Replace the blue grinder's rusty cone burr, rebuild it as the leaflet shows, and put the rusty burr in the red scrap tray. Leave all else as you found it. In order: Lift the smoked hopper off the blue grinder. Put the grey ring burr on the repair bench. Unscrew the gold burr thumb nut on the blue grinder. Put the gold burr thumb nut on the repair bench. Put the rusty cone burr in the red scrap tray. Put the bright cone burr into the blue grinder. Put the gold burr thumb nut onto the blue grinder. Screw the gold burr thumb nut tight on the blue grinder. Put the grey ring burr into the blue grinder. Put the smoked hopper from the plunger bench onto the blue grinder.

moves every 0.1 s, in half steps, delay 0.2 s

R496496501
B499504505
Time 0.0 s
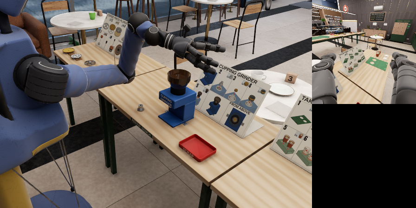C532 R558601500592518465464502407152t500408677i515590678m485590678e456667597

B497514517
B493527532
B489539547
B486549559
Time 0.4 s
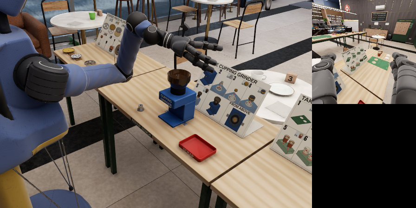C532 R553602512594518470469502405152t500408677i515590678m485590678e446666606

B484555567
B483557569
B483557569
B485552564
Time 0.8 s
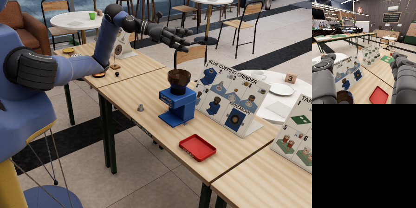C532 R526601562598517487487502401152t500408677i515590678m485590678e405666633

R499498496 B488544554
B491533540
B495520524
hold
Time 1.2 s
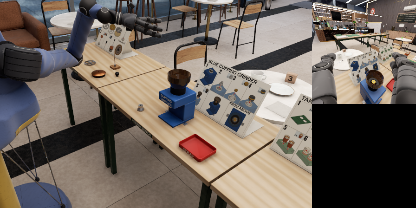C532 R496600599598517503502502400152t500408677i515590678m485590678e367667649

hold
hold
hold
hold
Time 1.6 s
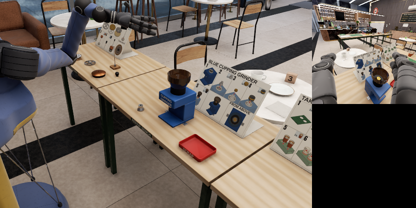C532 R495602602598518505504502400152t500408677i515590678m485590678e363667651

hold
hold
hold
hold
